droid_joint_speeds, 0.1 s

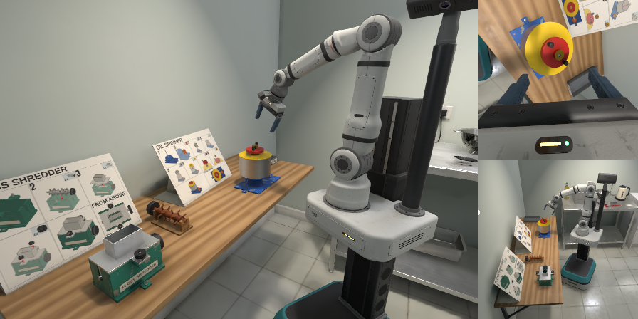R joints 77 -10 125 -1 37 91, 154 -412 338, 10 -46 -88, 20 -86 47, 100. Torso joints 485. Base. Camera 797 574 542, -43 -85 -31, -89 46 -2

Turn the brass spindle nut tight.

[0.02, -0.04, 0.01, 0.02, 0.02, -0.03, 0.09, 0.000, 0.000, 0.000, 0.00]
